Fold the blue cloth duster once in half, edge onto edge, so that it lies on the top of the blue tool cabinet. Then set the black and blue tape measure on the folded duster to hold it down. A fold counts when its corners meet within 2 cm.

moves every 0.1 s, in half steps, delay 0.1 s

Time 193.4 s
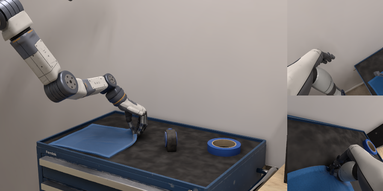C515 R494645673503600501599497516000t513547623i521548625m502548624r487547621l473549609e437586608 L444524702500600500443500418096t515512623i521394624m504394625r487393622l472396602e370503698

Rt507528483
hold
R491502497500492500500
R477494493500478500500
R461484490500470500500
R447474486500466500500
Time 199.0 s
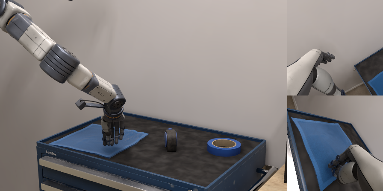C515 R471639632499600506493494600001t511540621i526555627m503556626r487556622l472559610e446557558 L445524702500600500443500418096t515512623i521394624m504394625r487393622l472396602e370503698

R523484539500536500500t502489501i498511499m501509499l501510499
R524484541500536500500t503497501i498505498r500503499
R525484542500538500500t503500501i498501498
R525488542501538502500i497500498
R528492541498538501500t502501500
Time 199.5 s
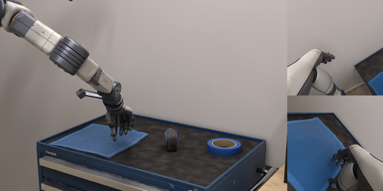C515 R477635643501600505527495596040t511518623i525574626m504572625r487573621l472576609e451555563 L445524702500600500443500418096t515512623i521394624m504394625r487393622l472396602e370503698

R531494542497538499500t502501500
R531498542499536498500
R529502543500536500500t501501501i499500500
R527506544500536500500
R526510542497536499500i499499500
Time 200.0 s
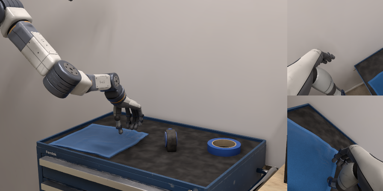C515 R485634654501600504558496581039t514519624i522574625m504573625r487573621l472576609e444573572 L445524702500600500443500418096t515512623i521394624m504394625r487393622l472396602e370503698

R526512542497536499500t501501500
R525514542500534500500
R524516541500536500500
R523516537499536498500
R521514533497536499500
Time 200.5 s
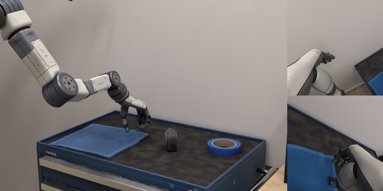C515 R492638666502600503583497556037t515521624i521573625m504573625r487573621l472576609e439584590 L445524702500600501443500418096t515512623i521394624m504394625r487393622l472396602e370503698

R518512528497534499500
R514510525499534498500
R513508519500536500500
R509506514500534500500
R505504509499520498500
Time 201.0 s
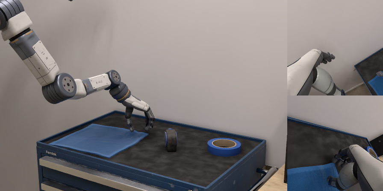C515 R497641673502600501597498525037t515521624i521573625m504573625r487573621l472576609e436587608 L445524702500600501443500418096t515512623i521394624m504394625r487393622l472396602e370503698

hold
hold
R499500498500500500500
hold
R498506494
R495512491
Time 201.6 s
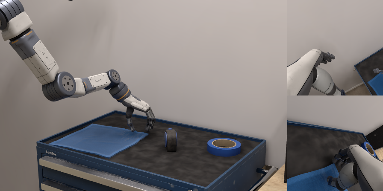C515 R497642674503600500599497516037t515521624i521573625m504573625r487573621l472576609e435587612 L445524702500600500443500418096t515512623i521394624m504394625r487393622l472396602e370503698

R496514493
R499514498
R500514500
R500510500
hold
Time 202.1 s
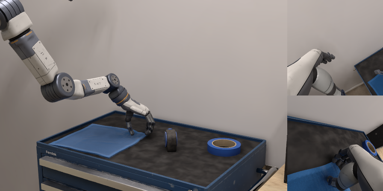C515 R497645673503600500599497516037t515521624i521573625m504573625r487573621l472576609e434587611 L445524702500600500443500418096t515512623i521394624m504394625r487393622l472396602e370503698

hold
hold
R497508499t501504500i500495500m500496500r500495500l500495500
R496508499
R493508498i500495500m500496500
R491508499t501504500i500495500m500496500r500495500l501495500
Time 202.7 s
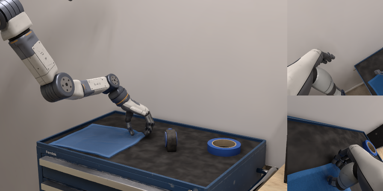C515 R496645673503600501599497516032t515522624i521569625m504569625r487569621l472571609e434587611 L444524702500600500443500418096t515512623i521394624m504394625r487393622l472396602e370503698

R491508499t500504500i500495500m500496500l500495500
R493508498i500495500m500496500r500495500l500495500
R493508498t501503500i500494500m500496500r500495500l500495500
R493508498t501503501i500494500m500496501r500495500l500494500
R491508499499500503500t501503501i500494500m500496501r500495500l500494500
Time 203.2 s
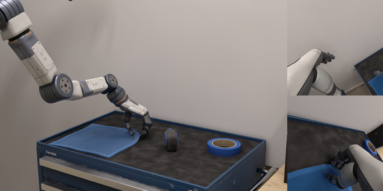C515 R495645673503600501599497517020t514527624i521562626m504564625r487562621l472564609e433588610 L444524702500600500443500418096t515512623i521394624m504394625r487393622l472396602e370503698

R491508497t501504500i500494499m500495500r500495500l500494500
R491510497t501505500i500494500m500494500r500495500l500494500
R491508499t500505500i500494500m500495500r500495500l500494500
R491508499i500495500m500495500r500495500l501494500
R493510498t500505500i500493499m500495500r500495500l501494500
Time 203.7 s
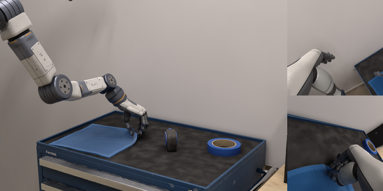C515 R493645672503600500599497517006t514534624i521554626m504556625r487555622l472555610e432588610 L444524702500600500443500418096t515512623i521394624m504394625r487393622l472396602e370503698

R493508498t501506500i500494499m500495500r500495500l501495500
Rt501506500m500495500r500495500
Rt501507499i499497499m500494499
Rt501511497i499493498m500496499
Rt503526490i498485494m501493496
R497510497t505539480i497477489m501489493
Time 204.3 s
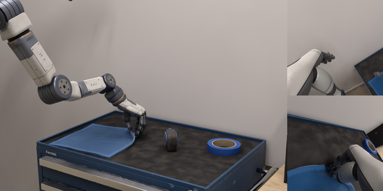C515 R493645673503600500599497517000t514536626i521551626m504551626r487548622l473549610e432588610 L444524702500600500443500418096t515512623i521394624m504394625r487393622l472396602e370503698

Rt506542477i496476488m501488493
R497504497
R497496497
R497488497
R495482497t507538479m504486493
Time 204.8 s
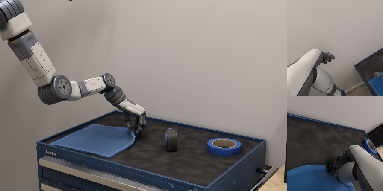C515 R492645672502600500599498517000t513541624i521544624m501552626r487547622l473549610e432589609 L445524702500600500443500418096t515512623i521394624m504394625r487393622l472396602e370503698

R487478498t508534481
R482478496i497484491
R488486496
hold
hold
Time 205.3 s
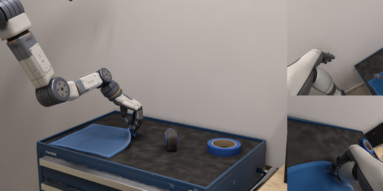C515 R489640671502600500599498517000t513546623i521544623m503555628r487547622l473549610e431590607 L444524702500600500443500418096t515512623i521394624m504394625r487393622l472396602e370503698

hold
hold
R485494499500486500500
R466488494502470499500
R448482488502464499500
R434478486502464499500
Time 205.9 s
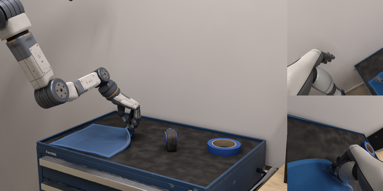C515 R486638671502600501596497527000t513546623i521544623m503555628r487547622l473549610e430590602 L445524702500600500443500418096t515512623i521394624m504394625r487393622l472396602e370503698

R426478480500464500500
R422480475500462500500e495488426
R420482468501462502500e497482421
R422486462503464501500e493478422
R424488460502466499500e494472424
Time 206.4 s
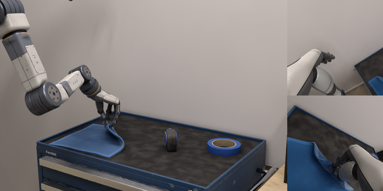C515 R466632664503600502581497559000t513546623i521544623m503555628r487547622l473549610e428588582 L445524702500600500443500418096t515512623i521394624m504394625r487393622l472396602e370503698

R423490458500464500500e496464425
R424490456501464502500
R427488452501464502500
R439480444500464500500
R458474438500466500500
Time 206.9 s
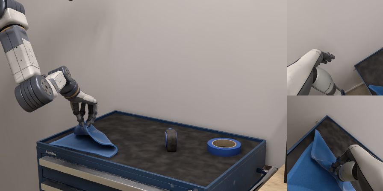C515 R445629652502600504556495583000t513546623i521544623m503555628r487547622l473549610e427578562 L445524702500600500443500418096t515512623i521394624m504394625r487393622l472396602e370503698

R493470439500468500500t507532481
R522468446501470502500
R539472460501470502500e558390479
R550484473500472500500e546416498
R557490481500474500500e539436508
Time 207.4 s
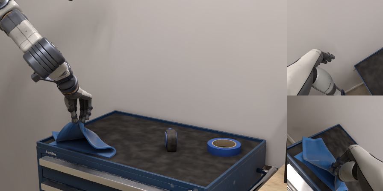C515 R444621638501600505528495596000t513547622i521544623m503555628r487547622l473549610e439550548 L445524702500600500443500418096t515512623i521394624m504394625r487393622l472396602e370503698

R558496489500476500500e529462511
R556500496500480500500e524482515
R554500499500480500500e528482520
R545502502502480499500e528482522
R528506508502484499500e525492523
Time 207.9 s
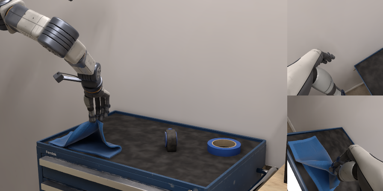C515 R459620635500600506507495600000t513547622i521544623m503555628r487547622l473549610e448539552 L445524702500600500443500418096t515512623i521394624m504394625r487393622l472396602e370503698

R516508511500488500500e523498524
R511508513500490500500
R509510514500492500500
R516510510499492498500e518494522
R519508506501492497500e503518509
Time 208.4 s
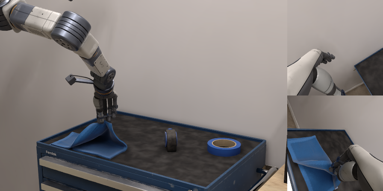C515 R464622639499600506495494600000t513547622i521544623m503555628r487547622l473549610e455536559 L445524702500600500443500418096t515512623i521394624m504394625r487393622l472396602e370503698

R513508513502490499500e494536502
R509512520501484502500e489560506
R512518530500476500500
R511522528502474499500
R511528507
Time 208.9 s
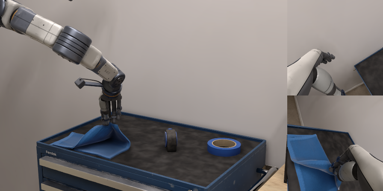C515 R468626643499600506482494598000t513547622i521544623m503555628r487547622l473549610e453549562 L444524702500600501443500418096t515512623i521394624m504394625r487393622l472396602e370503698

R510534484500496500500
R509536470
R505536465
R498532461
R493526460
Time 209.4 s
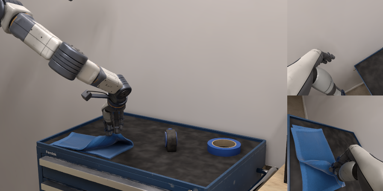C515 R471635639498600506475493597000t513547622i521544623m503555628r487547622l473549610e450558563 L445524702500600500443500418096t515512623i521394624m504394625r487393622l472396602e370503698

R490522463
R491516473
R496506487
hold
hold
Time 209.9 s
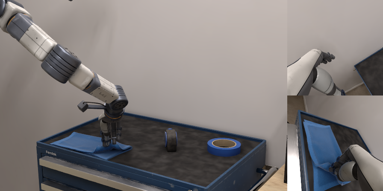C515 R469640631499600507475493597000t513547622i521544623m503555628r487547622l473549610e446558559 L445524702500600500443500418096t515512623i521394624m504394625r487393622l472396602e370503698

R494494515498514501500
R487488530498528501500
R482484535500530500500e524464503
R482484533500526500500e531458511
R483484533500524500500e528466514
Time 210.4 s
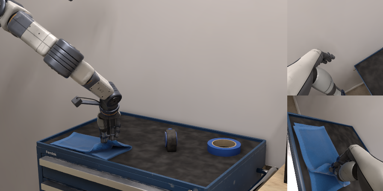C515 R466638636499600506491494599000t513547622i521544623m503555628r487547622l473549610e449553559 L444524702500600501443500418096t515512623i521394624m504394625r487393622l472396602e370503698

R483484533500522500500e508492506
R481484532501522502500e486522496
R483486531501522502500e469544489
R484486535500524500500
R482482542499530498500
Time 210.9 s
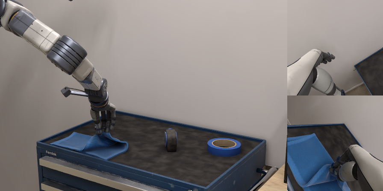C515 R461633644500600506511494599000t513547622i521544623m503555628r487547622l473549610e449554560 L445524702500600500443500418096t515512623i521394624m504394625r487393622l472396602e370503698

R483476550497536499500
R488476554497538499500
R496478558500538500500
R504480558500536500500
R513482559498536501500
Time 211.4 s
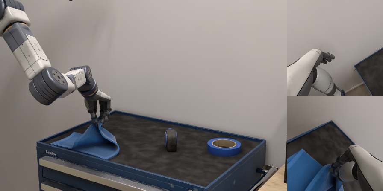C515 R458628658502600505542495590000t512547622i521544623m503556628r487547622l473549610e435576567 L444524702500600500443500418096t515512623i521394624m504394625r487393622l472396602e370503698

R521486556498536501500
R530488551499536498500
R537492547499536498500
R543500541498536501500
R550508530498534501500
